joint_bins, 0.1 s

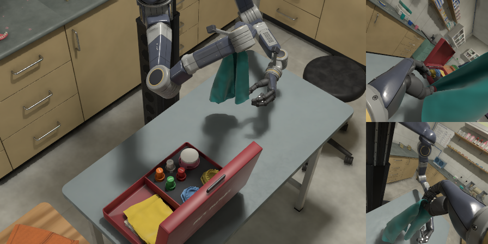R joints 38 77 -53 86 128 -106 -47, 370 -103 1212, -26 19 -95, -39 88 28, 0, tips 16 43 122, 24 57 125, 6 55 124, -10 43 56, -22 42 51. L joints 47 24 -78 80 106 -45 -4, 447 -71 974, -34 -92 -17, -94 34 0, 30, tips 15 -24 124, 24 -69 126, 7 -69 125, -10 -40 66, -22 -39 60. Torso joints 654. Base. Camera 1168 -1267 2353, -45 50 -74, 74 67 0

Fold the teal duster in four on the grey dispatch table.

128 128 128 128 128 128 128 0 128 128 128 128 128 128 128 128 128 128 128 128 128 128 128 124 128 129 127 128 131 129 79 128 128 128 128 128 128 128 128 128 128 128 128 128 128 128 128 128 128 128
